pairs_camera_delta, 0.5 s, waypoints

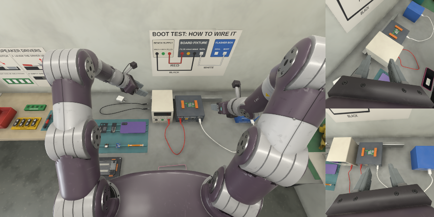R 267 -13 730, -13 -4 99, 97 -19 12, 49. L -106 -97 807, 57 21 79, 45 73 -52, 50. Base. Head -3 54. Camera 844, 0 -58 -82

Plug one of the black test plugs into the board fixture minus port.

R: position x=+7 y=+4 z=-4 rotation rx=+0.2 ry=-0.2 rz=+0.2 | L: position x=+7 y=+2 z=-6 rotation rx=+0.3 ry=-0.2 rz=+0.2 | base forward=+14 left=+15 turn_left=+0.0 | head pan=+0.1 tilt=+0.0
